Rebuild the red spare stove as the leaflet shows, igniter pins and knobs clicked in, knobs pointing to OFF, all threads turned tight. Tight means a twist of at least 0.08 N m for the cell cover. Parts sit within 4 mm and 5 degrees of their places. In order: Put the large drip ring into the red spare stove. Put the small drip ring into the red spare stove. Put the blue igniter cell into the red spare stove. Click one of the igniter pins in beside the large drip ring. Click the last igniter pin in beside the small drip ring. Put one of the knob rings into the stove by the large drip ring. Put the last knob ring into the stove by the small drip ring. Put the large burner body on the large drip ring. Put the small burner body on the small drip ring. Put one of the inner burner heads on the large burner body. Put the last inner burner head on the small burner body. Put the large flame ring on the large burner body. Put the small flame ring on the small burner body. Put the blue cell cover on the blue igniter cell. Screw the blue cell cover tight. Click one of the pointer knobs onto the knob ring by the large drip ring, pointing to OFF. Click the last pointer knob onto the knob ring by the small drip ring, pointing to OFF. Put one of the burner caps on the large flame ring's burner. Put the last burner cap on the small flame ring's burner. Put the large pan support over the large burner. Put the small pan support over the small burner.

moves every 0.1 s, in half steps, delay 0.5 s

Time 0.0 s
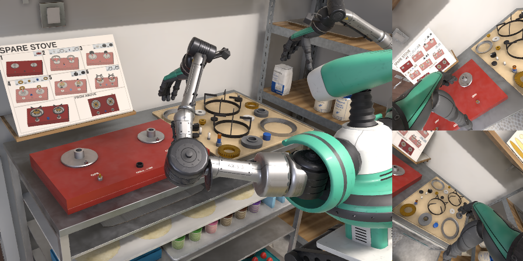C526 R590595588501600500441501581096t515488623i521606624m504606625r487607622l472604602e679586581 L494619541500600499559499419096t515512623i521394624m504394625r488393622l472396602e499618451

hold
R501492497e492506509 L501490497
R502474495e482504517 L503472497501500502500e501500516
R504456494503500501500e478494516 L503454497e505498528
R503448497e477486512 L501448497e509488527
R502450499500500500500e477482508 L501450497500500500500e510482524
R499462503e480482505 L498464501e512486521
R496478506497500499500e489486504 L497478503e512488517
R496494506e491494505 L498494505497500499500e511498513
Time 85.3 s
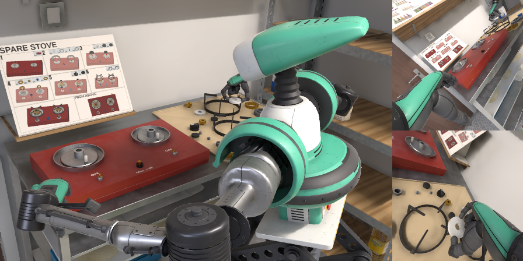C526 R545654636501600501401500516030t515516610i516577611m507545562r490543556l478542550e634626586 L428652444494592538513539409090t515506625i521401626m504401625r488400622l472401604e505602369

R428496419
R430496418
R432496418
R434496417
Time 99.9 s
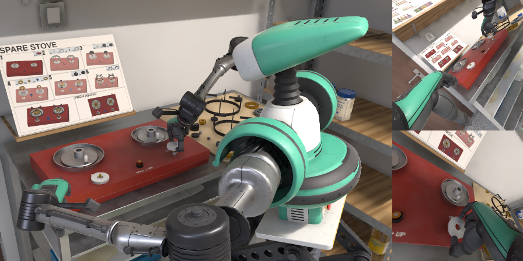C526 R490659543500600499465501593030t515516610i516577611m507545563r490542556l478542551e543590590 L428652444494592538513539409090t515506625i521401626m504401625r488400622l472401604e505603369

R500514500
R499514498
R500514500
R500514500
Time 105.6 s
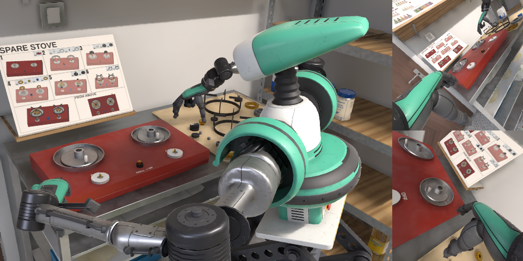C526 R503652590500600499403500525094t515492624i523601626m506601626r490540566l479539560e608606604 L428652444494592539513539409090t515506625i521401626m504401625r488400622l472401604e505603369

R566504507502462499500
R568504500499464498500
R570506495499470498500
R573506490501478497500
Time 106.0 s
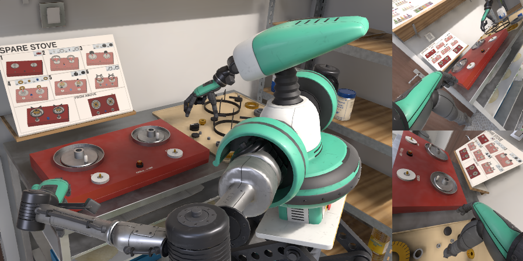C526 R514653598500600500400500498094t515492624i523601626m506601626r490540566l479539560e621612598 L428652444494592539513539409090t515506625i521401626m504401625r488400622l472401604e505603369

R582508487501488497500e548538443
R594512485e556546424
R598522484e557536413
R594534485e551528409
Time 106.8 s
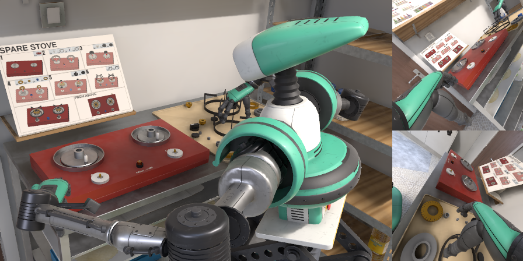C526 R547656597499600500406499465094t515492624i523601626m506601626r490540566l479539560e642627578 L428652444494592538513539409090t515506625i521401626m504401625r488400622l472401604e505603369

R502518499e504482501
R502506499e501490502
hold
hold
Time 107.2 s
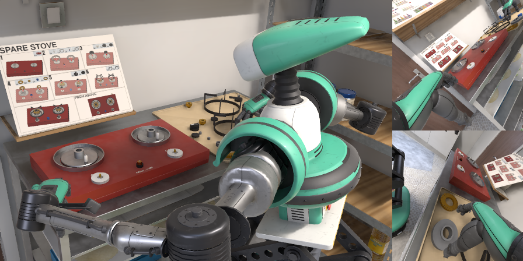C526 R561665594499600500407499465094t515492624i523601626m506601626r490540566l479539560e650631561 L428652444494592538513539409090t515506625i521401626m504401625r488400622l472401604e505603369

R500500500
hold
R500504500
R503514501500498500500e504488501
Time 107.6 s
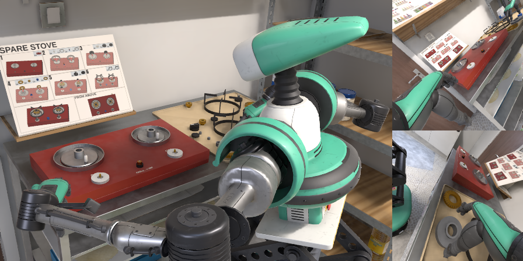C526 R562669594500600500407500464094t515492624i523601626m506601626r490540566l479539560e652628560 L428652444494592538513539409090t515506625i521401626m504401625r488400622l472401604e505603369

R503522503e504478505
R501526502e502480506
R500524500
R500520500
R500514500
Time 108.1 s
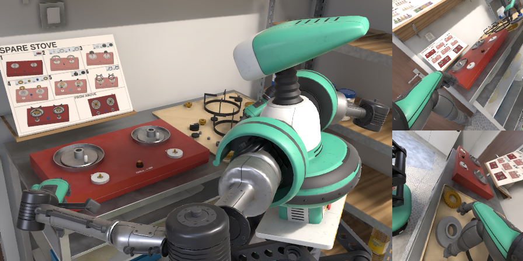C526 R562669594500600500407500464094t515492624i523601626m506601626r490540566l479539560e652628559 L428652444494592538513539409090t515506625i521401626m504401625r488400622l472401604e505602369

hold
hold
Rt500503500i500498500m500498500
Rt500505500i500496500m500496500
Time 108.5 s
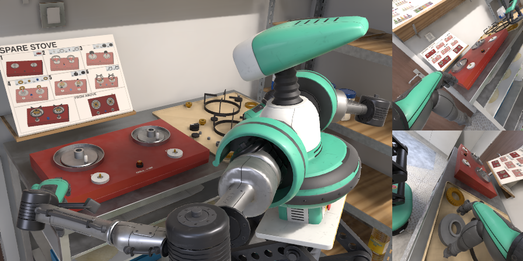C526 R562675594500600500407500464094t515492624i523601626m506601626r490540566l479539560e653624560 L428652444494592538513539409090t515506625i521401626m504401625r488400622l472401604e505603369

Ri500496500m500496500
Rt500504500i500497500m500496500
Rt500505500i500497500m500496500
Ri500497500m500496500
Rt500499500i500497500m500495500
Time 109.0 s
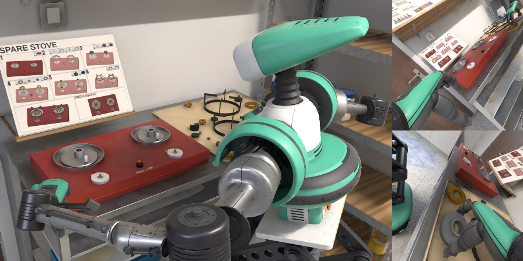C526 R562677594500600500407500464092t515493625i523600626m506601626r490540566l479539560e653624560 L428652444494592538513539409090t515506625i521401626m504401625r488400622l472401604e505603369

Ri500497500m500495500
Rt500502500i500501500m501500500
Rt500511501i500498501m500497500r500500498l500500498
Rt500519501i500494501m500493500r500500497l501500497
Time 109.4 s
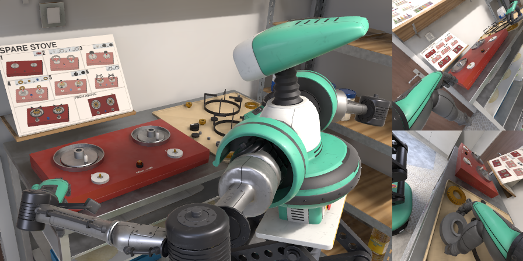C526 R562677594500600500407500464081t515499624i523595626m506595626r490540566l479539560e653624560 L428652444494592538513539409090t515506625i521401626m504401625r488400622l472401604e505603369

Rt500523500i500490501m500489499r500500497
R500496500r500500497l501501497
R500486500t500520500i499491500r500500497
R500472500r500500497l500500498
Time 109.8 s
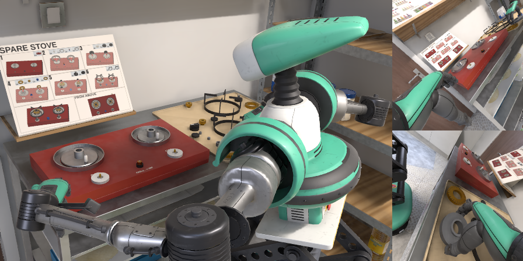C526 R562677594500600500407500464080t515498624i523593626m506592626r490540566l479539560e653624560 L428652444494592538513539409090t515506625i521401626m504401625r488400622l472401604e505603369

R500464500t501520500r500500497l500500498
R499462498l500500498
R499474498r500501497l500501498
Re498506501
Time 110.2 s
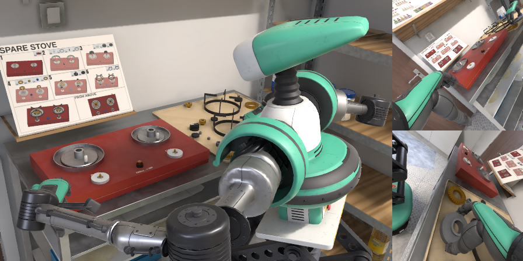C526 R563676594500600500407500464076t515502625i524593626m506592626r490540563l479539557e653624560 L428652444494592538513539409090t515506625i521401626m504401625r488400622l472401604e505603369

hold
Rr500501499l500501498
R500494500
R497474499
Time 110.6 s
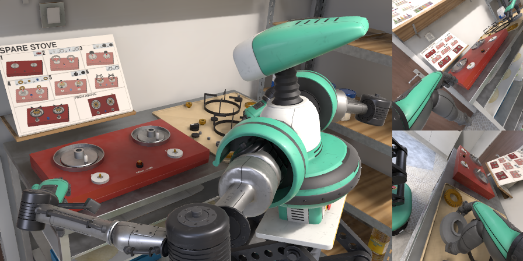C526 R562670594500600500407500464076t515502625i524593626m506592626r490540559l479540554e653624560 L428652444494592538513539409090t515506625i521401626m504401625r488400622l472401604e505603369

R491452499500502500500r499501499
R474436498500504500500
R455428498500504500500e479494549
R429436497500504500500e466490573
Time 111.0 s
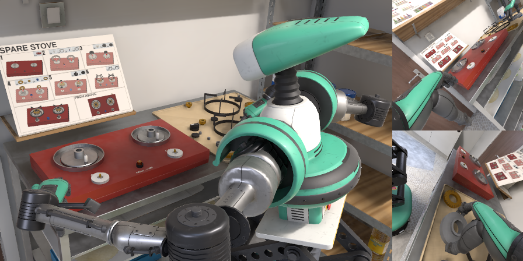C526 R562669594500600500407500464076t515502625i524593626m506592626r490541557l479541552e653624560 L428652444494592538513539409090t515506625i521401626m504401625r488400622l472401604e505603369

R410452497500504500500e452478584
R398470497501504502500e441472588
R393482496501506502500e433468584
R395490489e427466578
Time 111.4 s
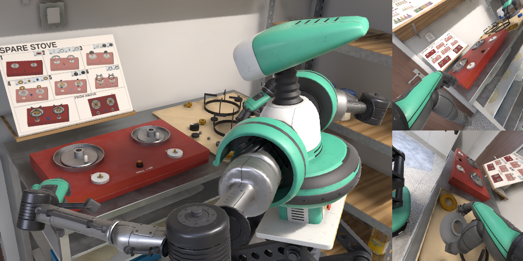C526 R560660594500600500406500465076t516502625i524593626m506592626r490542556l478541551e652623563 L428652444494592538513539409090t515506625i521401626m504401625r488400622l472401604e505603369

R395492483503504501500e419466568
R396494474503506501500
R398494467501506504500
R399494465501506504500
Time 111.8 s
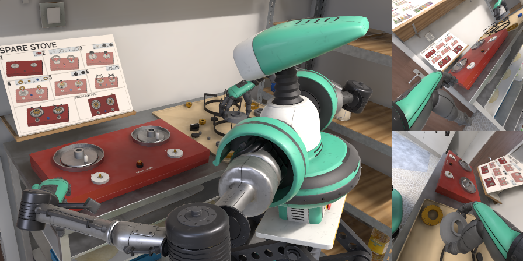C526 R542650594500600500405500468076t516502625i524593626m506592626r490542556l478541551e642619581 L428652444494592538513539409090t515506625i521401626m504401625r488400622l472401604e505603369

R402494459
R402494455501504502500
R404494453501506502500e397470520
R407494449e396466510
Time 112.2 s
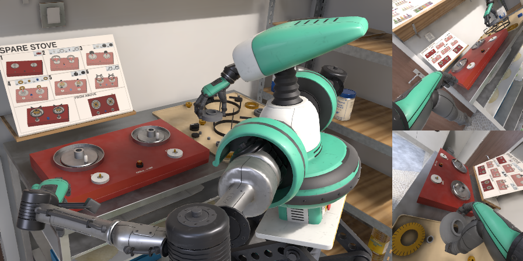C526 R519649590501600501404501471076t516502625i524593626m506592626r490542556l478541551e623611597 L428652444494592538513539409090t515506625i521401626m504401625r488400622l472401604e505603369

R408492447503504503500
R409494444501506502500
R409494444501506502500
R409494444501506502500
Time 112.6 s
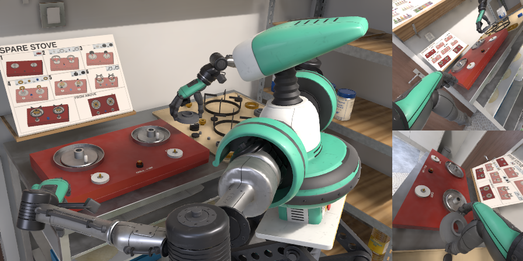C526 R497648581501600501403501475076t516502625i524593626m506592626r490542556l478541551e602605605 L428652444494592538513539409090t515506625i521401626m504401625r488400622l472401604e505603369

R410494442e401480468
R412494441501504504500
R411494444503506503500
R411492444503506501500
